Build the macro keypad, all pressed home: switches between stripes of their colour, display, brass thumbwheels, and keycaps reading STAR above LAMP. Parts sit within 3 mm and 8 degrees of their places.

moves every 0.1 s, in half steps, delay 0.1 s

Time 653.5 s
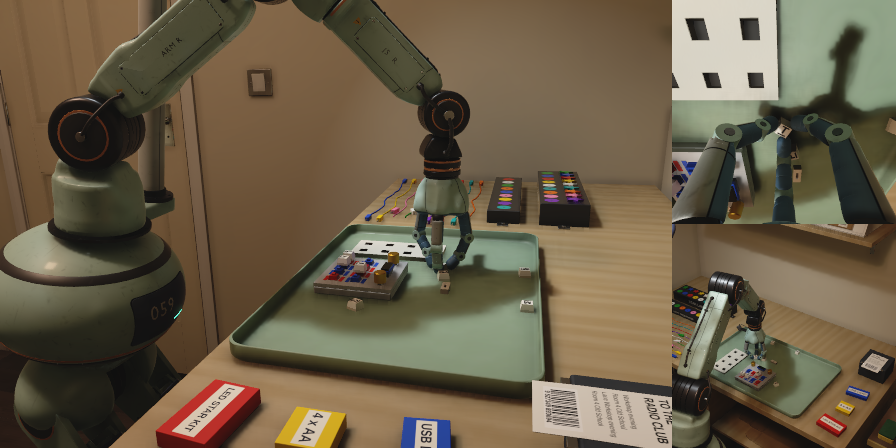C516 R543582478500600500566500425018t500484647i515508647m485509647e477462479

Rt500503497i494497496m505497497
Rt500505497i491495495m508495496
Ri492496496m507495496
Rt500505498m507496497
Ri493497497
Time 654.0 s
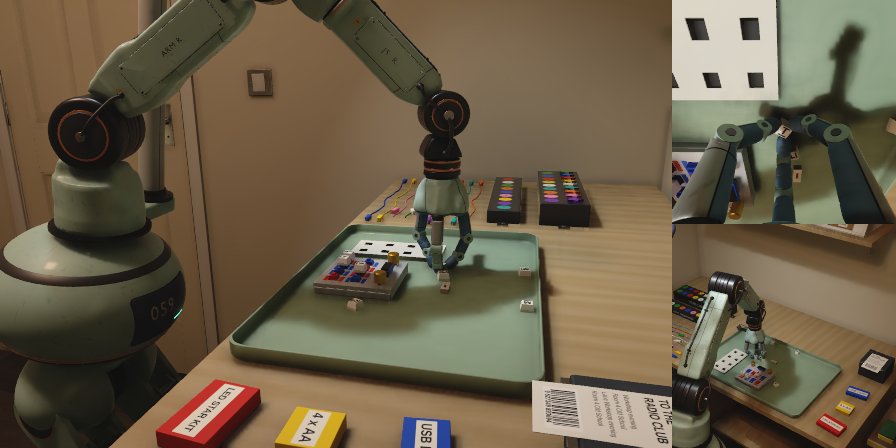C516 R543582478500600500566500425014t500486646i513507646m485508646e477462479

R500494500m507497497
R500484500
R500462500
R496442499500504500500
R483442496500516500500
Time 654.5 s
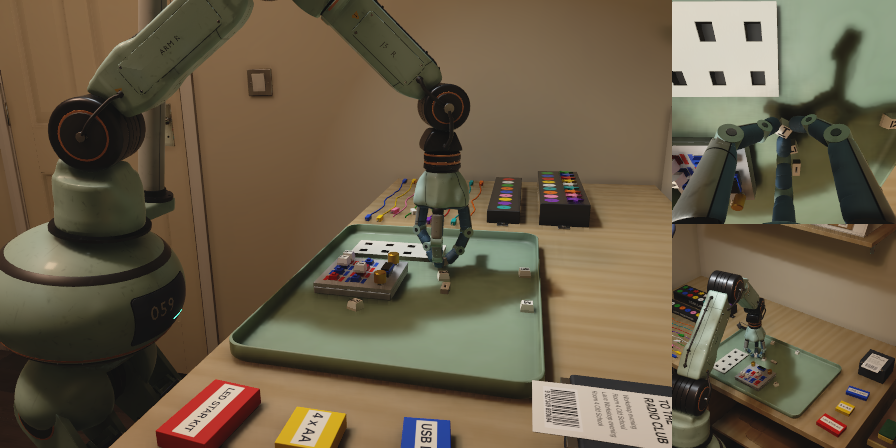C516 R543578478500600500566500425014t500486646i514508646m486508646e476460479

R466458491500530500500
R446476484500550500500
R427490479500566500500
R417496476500576500500
R412500475502580501500
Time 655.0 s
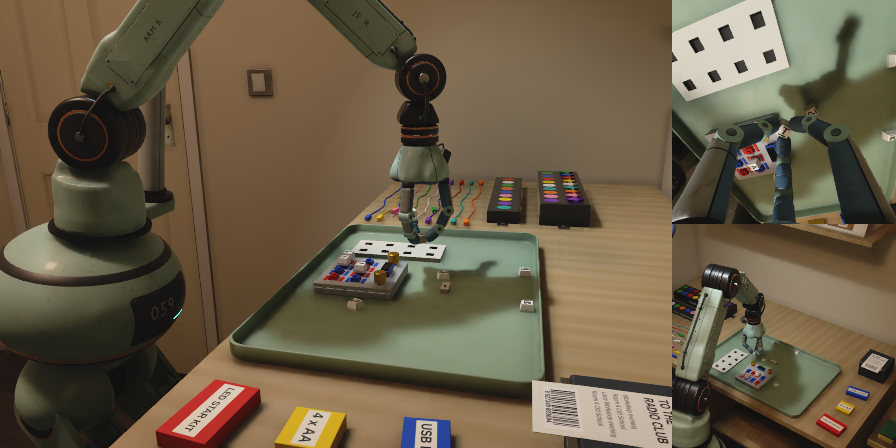C516 R531568475500600500534500406014t500486646i514508646m486508646e464449478

R418508477502574501500
R430514481500564500500
R452512486499546502500
R472510493499528502500
R487506497
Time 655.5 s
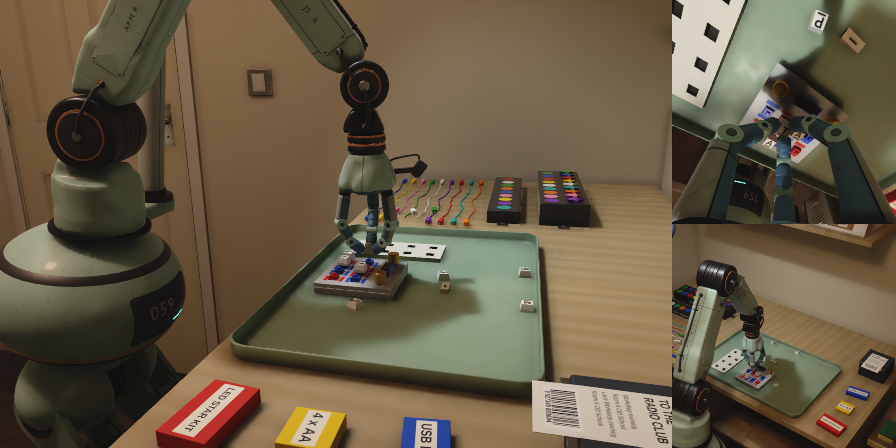C516 R511570469501600500472500404014t500486646i514508646m486508646e454442476

R497502497500502500500
hold
hold
hold
R503506503500496500500t500507497i490495495m511495495
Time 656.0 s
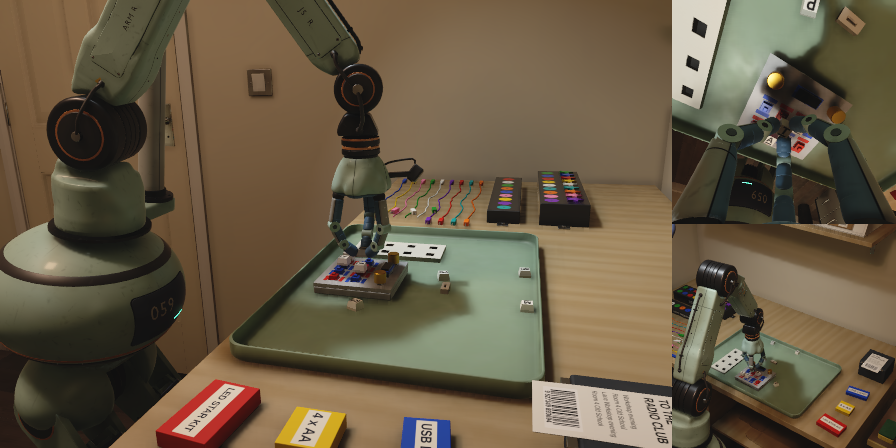C516 R510571469500600500467500406014t500486646i514508646m486508646e454442475

R505512504502494501500i489495494m512495494
R503514503
R502514501500498500500m511494494
R500510500
R500506500
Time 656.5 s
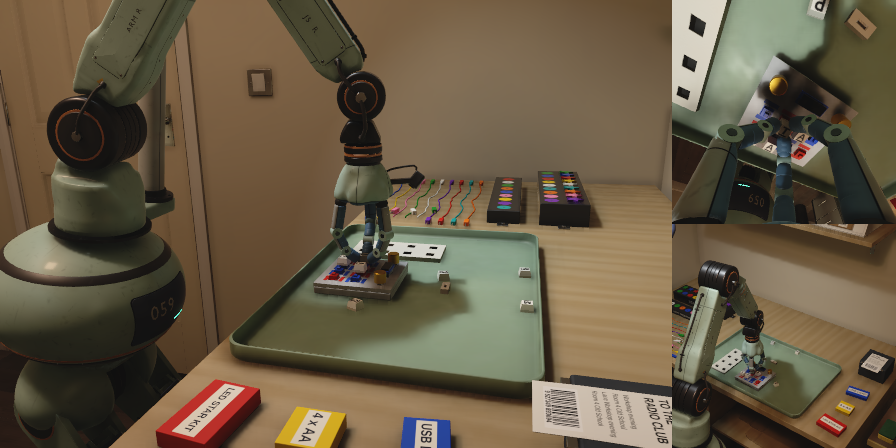C516 R510574469500600500470500405013t500487646i513507646m486508646e456443475

R500506500
R500506500t500505498i492496496m509496496
R500504500t500502499i497499499m503499499
Rt500499500i501501500m499501500
Rt500497500i503502500m497502500
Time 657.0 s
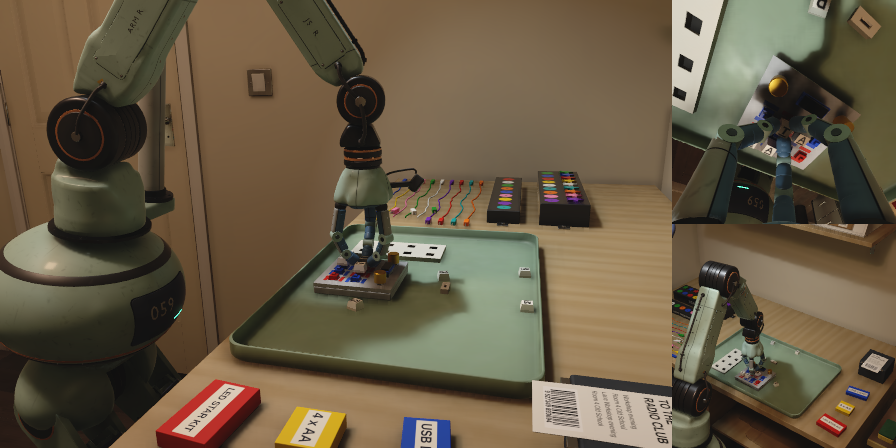C516 R510575469500600500470500405015t500486646i514508646m486508646e457444475

Rt500495500i504502500m496502500
hold
Rt500496500m498501500
Rt500497500i501501500
hold
R500496500
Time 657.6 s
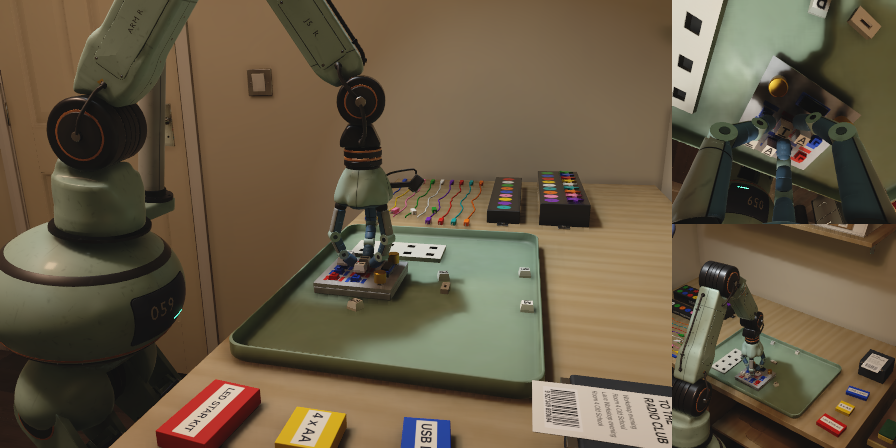C516 R510575469500600500470500405025t500480646i518510647m482510646e457444475

R500492500
R500484500
R500478500t500504500i496498500m504498500
R500482500
R500490500t500504500i496498500
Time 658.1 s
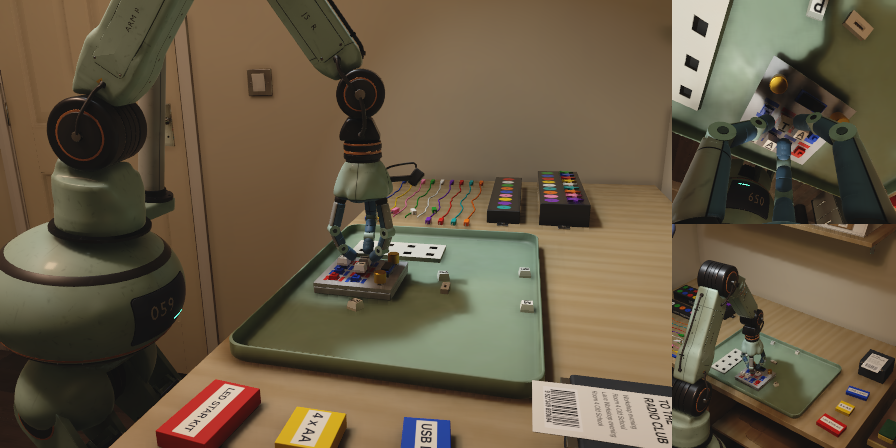C516 R510572469500600500470500405025t500480646i518510647m482510646e455442475

Rt500504500i496497500m504498500
Rt500504500i496497500m504498500
R500504500t500504500i496497500m504498500
R500510500t500504500i495498500m504498500
R500512500t500504500i495498500m504498500
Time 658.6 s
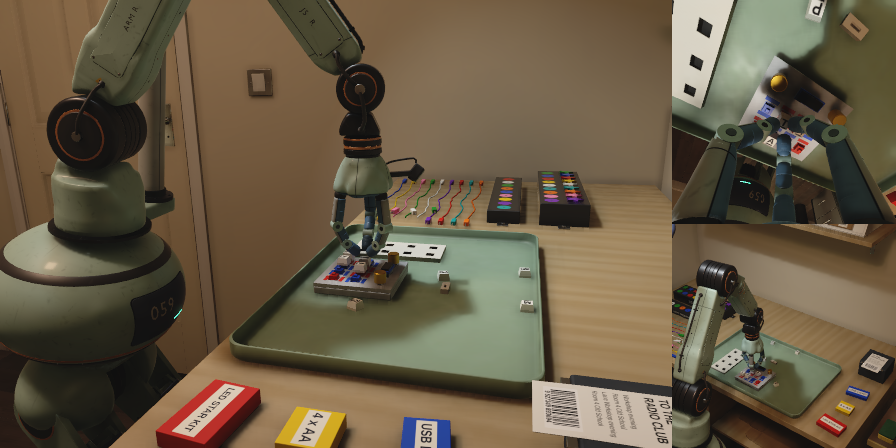C516 R510571469500600500470500405011t500487646i512506647m488507646e454442476

R500510500t500504500i495498500m504498500
R500510500t500504500i495497500m501500500
R500514500t500504500i496498500m500500499
R499518502t500505500
R497522503t500502498i497498498m506497497
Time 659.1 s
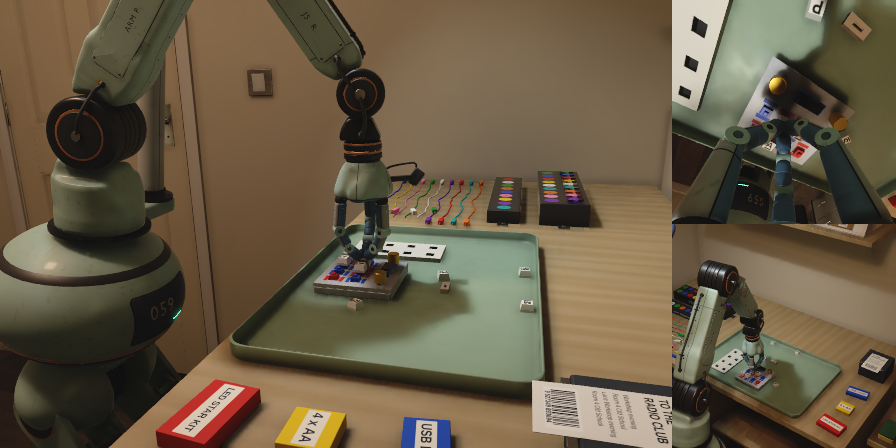C516 R510572469500600500470500405003t500492647i506504646m488506647e455443475

Rt500505496i494496496m511495495
Rt500507495i490493494m515492493
hold
hold
R502502501
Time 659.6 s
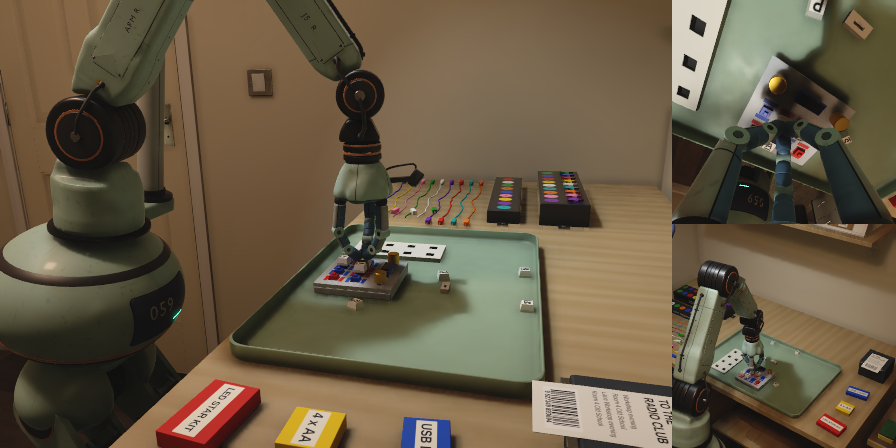C516 R510573469500600500470500405000t500493646i504503645m489506647e456443475

R504488501i492494495
R517484501500504500500t500502498i498497497m507496495
R536486501500510500500t500492500i508503500m496502499
R567494500500518500500t500486501i514507501m489507501
R598496500500526500500t500487501i513508502
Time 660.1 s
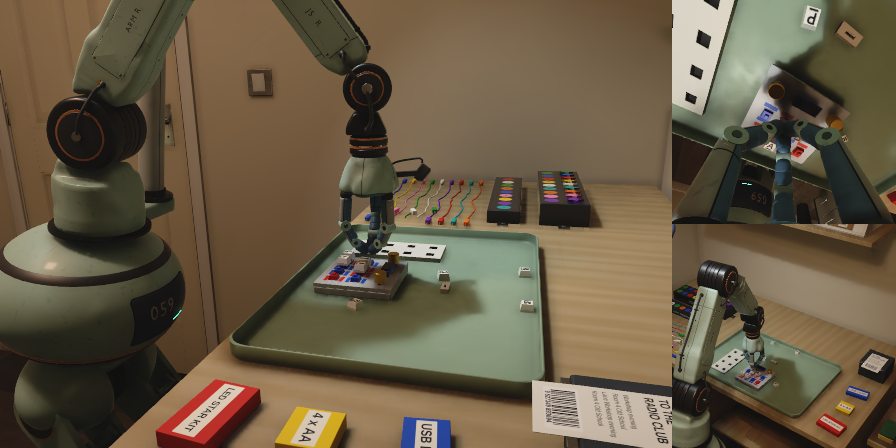C516 R514570469500600500466500406001t500491645i506503645m492504645e456443476

R622500499500534500500
R635500499498538499500
R642500500498538499500i502501500
R642504500500540497500
R628518501500536497500
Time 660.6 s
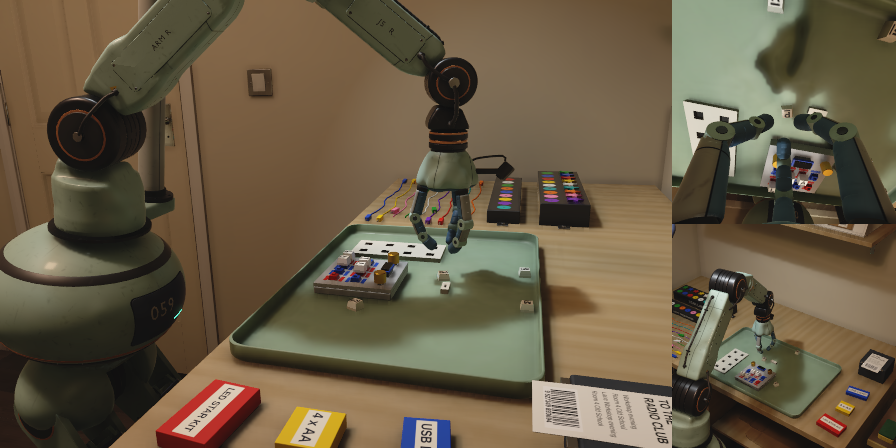C516 R547570469499600500439499421027t500478646i518511647m481510647e475460476

R608530501500530497500
R577532501500522497500
R547526500500514497500
R521514499
R506506499
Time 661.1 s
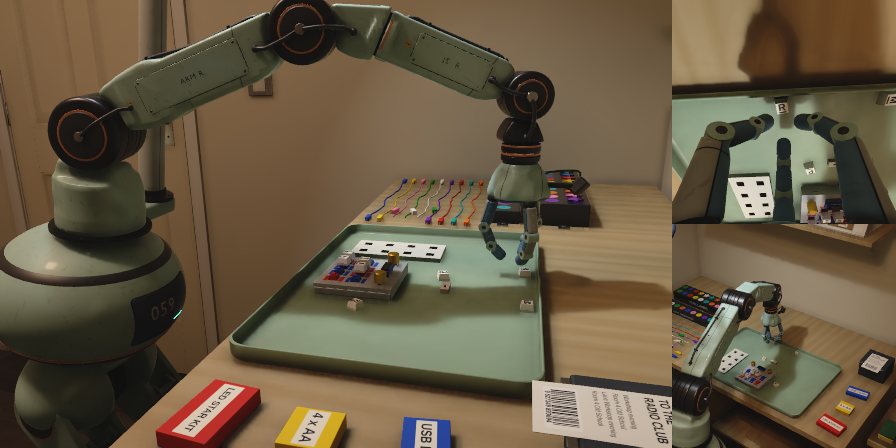C516 R573576469499600500421499439027t500478646i519511646m481510647e491487476

hold
R500500500500500500500
hold
hold
R500510500
R503518500
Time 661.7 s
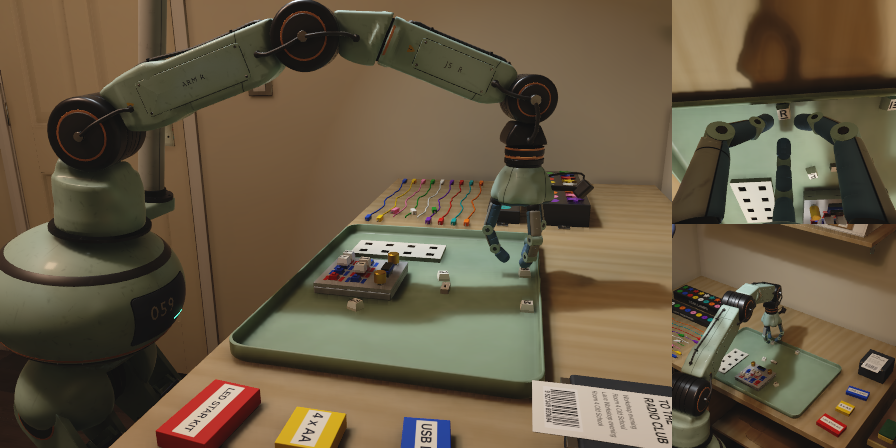C516 R574577468500600500421500439027t500478646i519511646m481510647e491488476

R503522500
R500518500
R500514500
R500508500t500505500i496498500m505497500
R500504500
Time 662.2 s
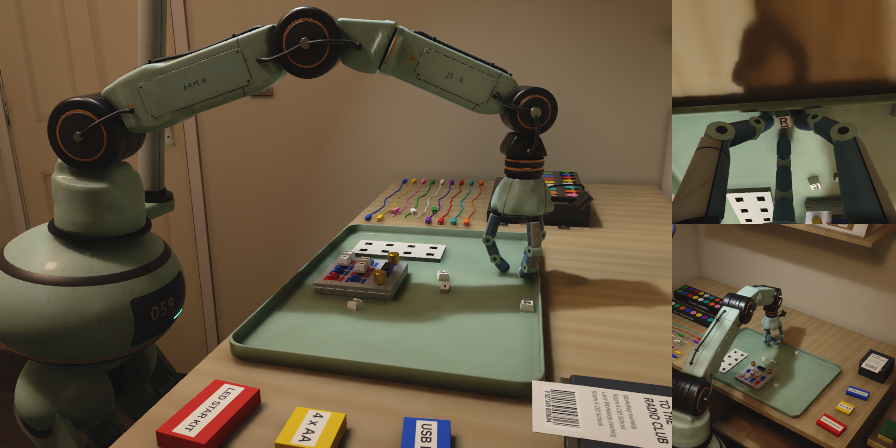C516 R574581468500600500421500439027t500478646i519511646m481510647e492490476

Ri496498500m505497499
Rt500505500i496497500m506497499
Rt500505500i496497500m505497500
Rt500499500i500499500
Rm504498500
